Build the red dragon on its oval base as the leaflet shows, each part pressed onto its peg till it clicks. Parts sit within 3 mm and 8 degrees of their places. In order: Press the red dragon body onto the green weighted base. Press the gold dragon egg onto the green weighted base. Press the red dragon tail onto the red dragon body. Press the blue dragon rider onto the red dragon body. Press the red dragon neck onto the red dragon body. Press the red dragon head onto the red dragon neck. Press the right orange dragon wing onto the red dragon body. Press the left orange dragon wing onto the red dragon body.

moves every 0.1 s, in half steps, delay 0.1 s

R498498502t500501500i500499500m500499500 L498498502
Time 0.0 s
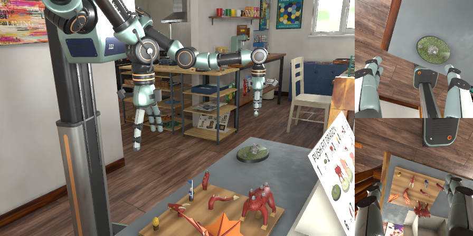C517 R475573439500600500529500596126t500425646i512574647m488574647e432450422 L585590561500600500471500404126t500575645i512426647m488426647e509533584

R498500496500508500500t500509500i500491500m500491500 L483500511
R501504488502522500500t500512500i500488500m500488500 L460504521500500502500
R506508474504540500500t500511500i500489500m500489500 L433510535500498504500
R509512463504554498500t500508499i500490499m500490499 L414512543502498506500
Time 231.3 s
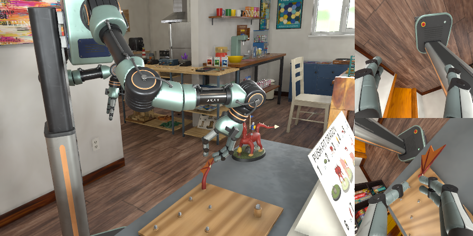C517 R524603467452585521588545517021t500481646i512519647m488518647e474542444 L407605610479597490524495403126t500575645i512426647m488426647e343550594

R503538512506512504500
R498534504502504500500
R498524500
R498514500
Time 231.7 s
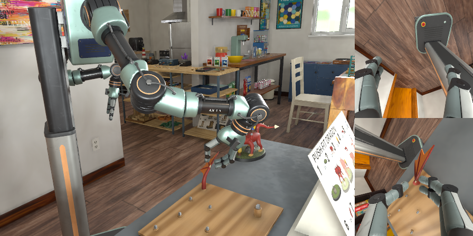C517 R525610468451583527587547513021t500481646i512519647m488518647e476545449 L407605610479597490524495403126t500575645i512426647m488426647e343550594

hold
hold
hold
hold
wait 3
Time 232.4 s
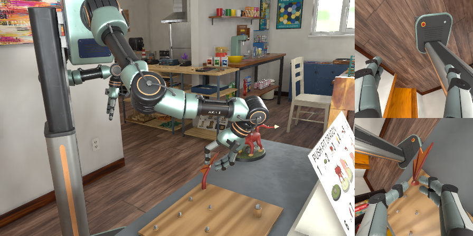C517 R525611468452583526587547513021t500481646i512519647m488518647e476545449 L407605610479597490524495403126t500575645i512426647m488426647e343550594

R496496502
hold
hold
hold
R492512505496500502500t500499500i500501500m500501500
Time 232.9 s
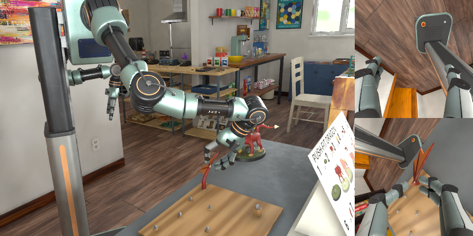C517 R525610468452583526587547513021t500481646i512519647m488518647e475545449 L407605610479597490524495403126t500575645i512426647m488426647e343550594

R485526513492500501500
R479534516494500500500
R477534514496500500500
R479530510
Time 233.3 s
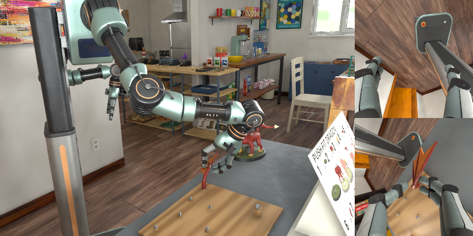C517 R522616471451584523587548511022t500480646i512519647m488519647e473549451 L407605611479597490524495403126t500575645i512426647m488426647e343550594

R483524507
R490516503
R494508503
R496502504
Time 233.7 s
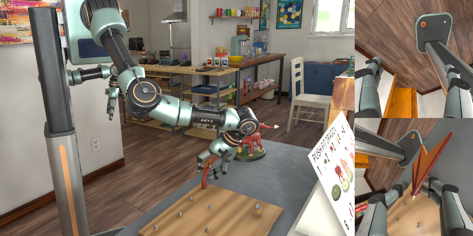C517 R519621472451584522587548511022t500480646i512519647m488519647e471550452 L407605610479597490524495403126t500575645i512426647m488426647e343550594

hold
hold
hold
R500498500t500505500i500494500m500494500
hold
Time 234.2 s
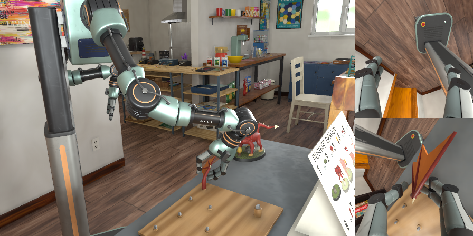C517 R519622472451584522587548511021t500481646i512519647m488518647e471550453 L407605610479597490524495403126t500575645i512426647m488426647e343550594

R500498502t500505500i500494500m500494500
Rt500505500i500493500m500494500
Rt500505500i500494500m500494500
Rt500505500i500493500m500494500
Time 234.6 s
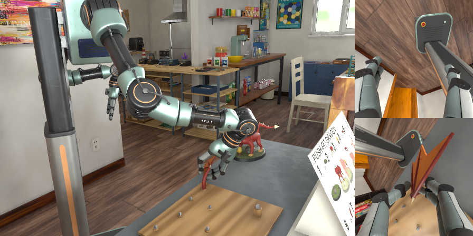C517 R519622472451584522587548511006t500487646i512511647m488511647e472550453 L407605611479597490524495403126t500575645i512426647m488426647e343550594

Rt500505500i500493499m500494499
Rt500505500i500495499m500495499
Rt500501499i500498499m500498499
R498498500t500508496i500493497m500493497
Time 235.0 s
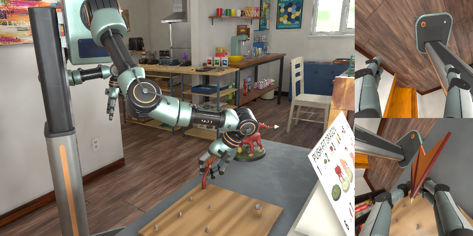C517 R519622472451584522587548511000t500490646i512507647m488507647e472550453 L407605610479597490524495403126t500575645i512426647m488426647e343550594

Rt500516491i500487493m500488494
R498496500t500521488i500483491m500484492
R498486502t500520489i500484492
R498474502
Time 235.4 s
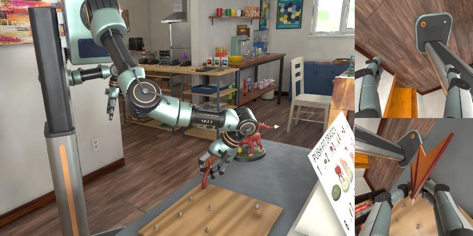C517 R519621472451584522587548511000t500492645i512505646m488506646e471550452 L407605610479597490524495403126t500575645i512426647m488426647e343550594

R498462502
R502452504498502498500t500519490
R518438520492514495500
R537426539487530493500
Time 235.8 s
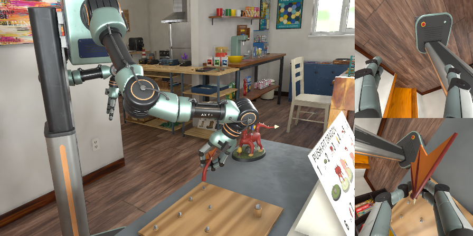C517 R521611474453586522588547506000t500492645i512505646m488506646e471547448 L407605610479597490524495403126t500575645i512426647m488426647e343550594

R557428559483546489500
R568436572481556484500
R574444576485560485500
R576446576489564485500
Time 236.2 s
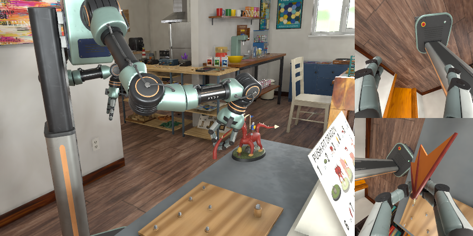C517 R536597488472592525587536466000t500492645i512505646m488506646e476547451 L407605611479597490524495403126t500575645i512426647m488426647e343550594

R574448576493566487500
R574446578497566486500
R574444578501568486500
R574446578505568488500
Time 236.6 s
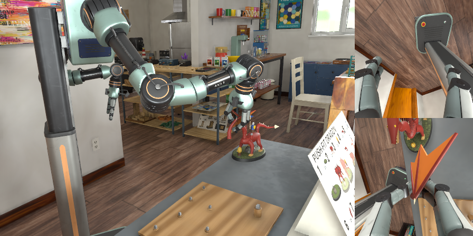C517 R553586505495595531563527427000t500492645i512505646m488506646e483548462 L407605611479597490524495403126t500575645i512426647m488426647e343550594

R570446576511566489500
R568446576515568489500
R566446576521568490500
R559450569523564492500
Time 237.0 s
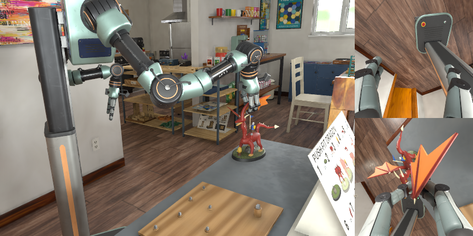C517 R569575521519591537523533408000t500492645i512505646m488506646e488549474 L407606611479597490524495403126t500575645i512426647m488426647e343550594

R549454558523554492500
R536464545521542494500
R522476530514526497500
R509488513508512499500
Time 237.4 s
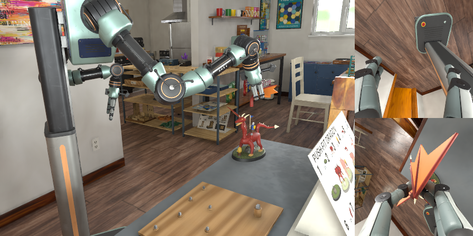C517 R579567531535584541495545411000t500492645i512505646m488506646e490550482 L407606611479597490524495403126t500575645i512426647m488426647e343550594

R502496504504506498500
R498498500
hold
hold
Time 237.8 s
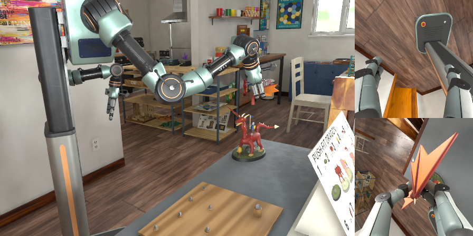C517 R579567532536583542493547412000t500492645i512505646m488506646e490550482 L407605611479597490524495403126t500575645i512426647m488426647e343550594

hold
R498518500498500500500
R498540498496502502500
R498566498496504504500
R498584500496506504500
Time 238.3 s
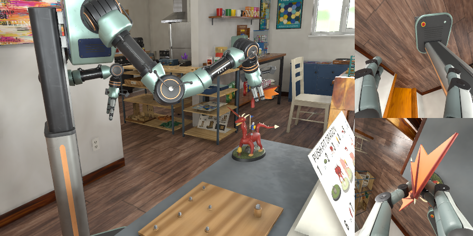C517 R579573532536584540492545411000t500492645i512505646m488506646e488552483 L407606611479597490524495403126t500575645i512426647m488426647e343550594

R498590500496506506500
R498576498496504504500
R498558498496502502500
R498536498
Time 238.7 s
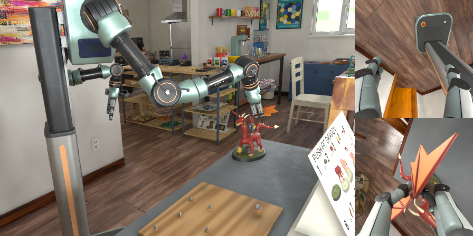C517 R579591531534587536487542410000t500492645i512505646m488506646e485554486 L407606611479597490524495403126t500575645i512426647m488426647e343550594

R496520500
R496510500
R498502500
hold
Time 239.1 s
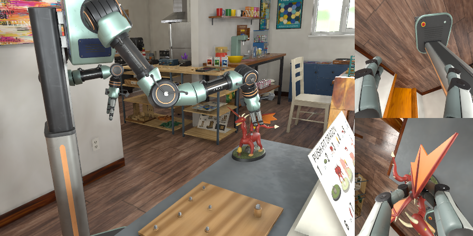C517 R579596531534587535487542410000t500492645i512505646m488506646e484555487 L407606611479597490524495403126t500575645i512426647m488426647e343550594

hold
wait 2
R498500502
R500504502
R500508502
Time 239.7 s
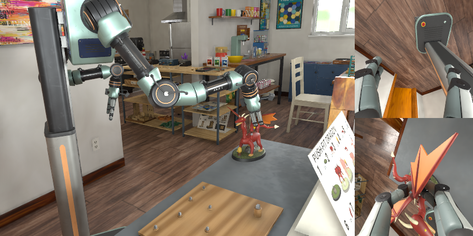C517 R579596531534587535487542410000t500492645i512505646m488506646e484555487 L407606611479597490524495403126t500575645i512426647m488426647e343550594

R500508500
R498508500
R498506498
R496506498
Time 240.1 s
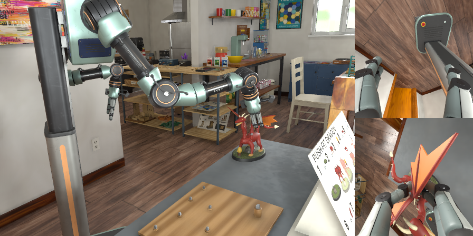C517 R580598532534587535487542410000t500492645i512505646m488506646e484555488 L407606611479597490524495403126t500575645i512426647m488426647e343550594

R498504500
R498502500
hold
Rm500484492
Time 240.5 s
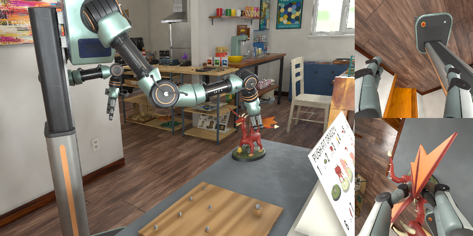C517 R580600532534587535487542410000t500492645i512505646m488506646e484555488 L407606611479597490524495403126t500575645i512426647m488426647e343550594

R498498500
hold
hold
R498502500
R498506500
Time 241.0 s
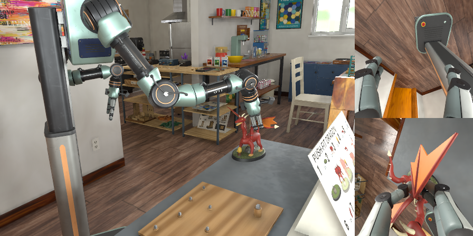C517 R580600532534587535487542410000t500492645i512505646m488506646e484555488 L407606611479597490524495403126t500575645i512426647m488426647e343550594

R498508500
R496508500
R496508500
hold
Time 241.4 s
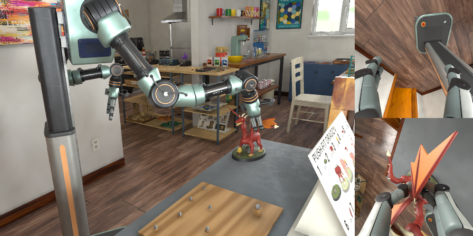C517 R580601531535587535487542410000t500492645i512505646m488506646e484555488 L407605611479597490524495403126t500575645i512426647m488426647e343550594

hold
R496504500
R496500500
R498498500500502500500
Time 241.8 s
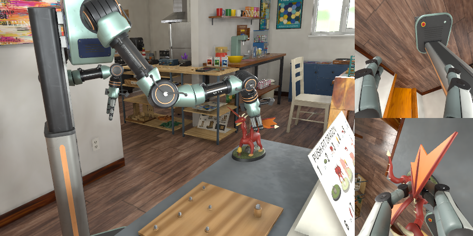C517 R580601531535587535487542410000t500492645i512505646m488506646e484555488 L407606611479597490524495403126t500575645i512426647m488426647e343550594

R498496500
R498494500500500500500
hold
R498496500
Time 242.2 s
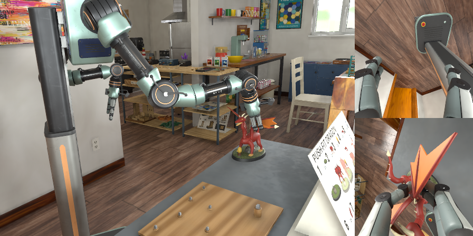C517 R580601532534587535487542410000t500492645i512505646m488506646e484555488 L407606611479597490524495403126t500575645i512426647m488426647e343550594

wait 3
Rt500514493i500489495m500487494
Rt500505498i500496498m500496498
Rt500499500i500501500m500501500
Rt500498500i500502500m500502500
Rt500497500i500503500m500503500
Rt500496500i500504500m500504500
Rt500491500i500511500m500510500
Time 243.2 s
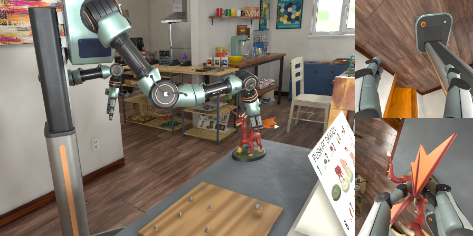C517 R580600532535587535487542410003t500489645i512509647m488509647e484555488 L407606611479597490524495403126t500575645i512426647m488426647e343550594

hold
Ri500507500m500506500
hold
R496496498
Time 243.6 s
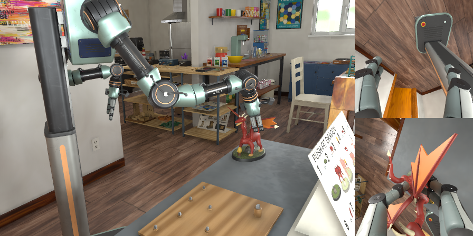C517 R580600532535587535487542410020t500481645i512518647m488518647e484555488 L407606611479597490524495403126t500575645i512426647m488426647e343550594

R491484491
R485470485
R480462478
R478458476
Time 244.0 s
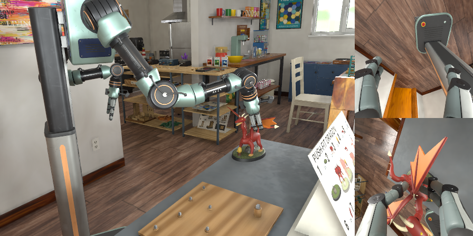C517 R578596529535587535487542410020t500481645i512519647m488518647e482556484 L407606611479597490524495403126t500575645i512426647m488426647e343550594

R478456476
R478454476
R478440470
R477424462
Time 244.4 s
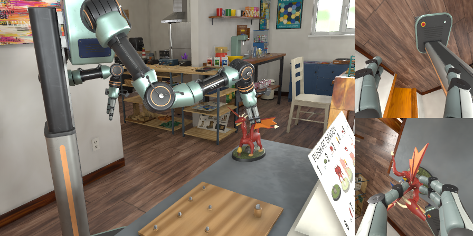C517 R573587524535587535487542410020t500481645i512519647m488518647e481555475 L407606611479597490524495403126t500575645i512426647m488426647e343550594

R479420458
R485422463
R490436471
R493456481
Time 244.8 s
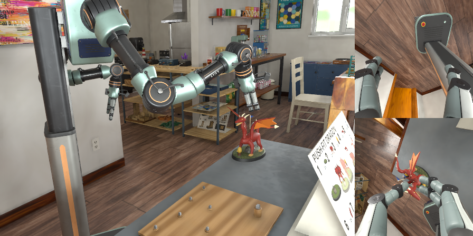C517 R570570516535587535487542410020t500481645i512519647m488518647e483549464 L407605610479597490524495403126t500575645i512426647m488426647e343550594

R495474490
R497484494
R496492498
hold
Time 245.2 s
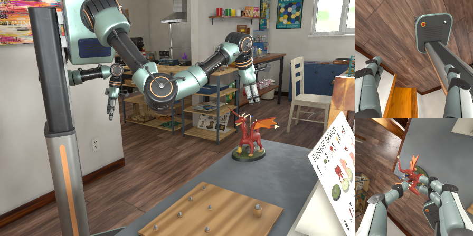C517 R569565514535587535487542410020t500481645i512519647m488518647e484547461 L407606611479597490524495403126t500575645i512426647m488426647e343550594

hold
hold
hold
hold
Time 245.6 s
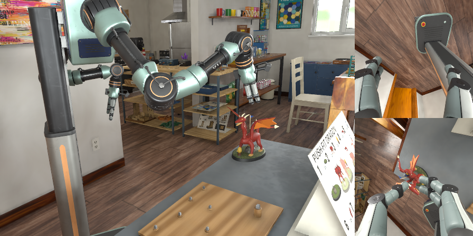C517 R569565513535587535487542410020t500481645i512519647m488518647e484547461 L407605611479597490524495403126t500575645i512426647m488426647e343550594

hold
hold
hold
hold
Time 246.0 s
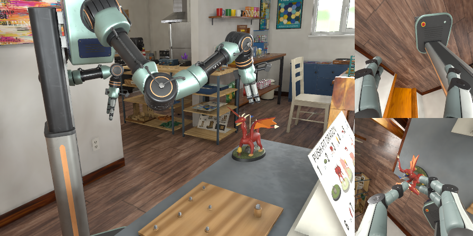C517 R569565513535587535487542410020t500481645i512519647m488518647e484547461 L407605611479597490524495403126t500575645i512426647m488426647e343550594

done
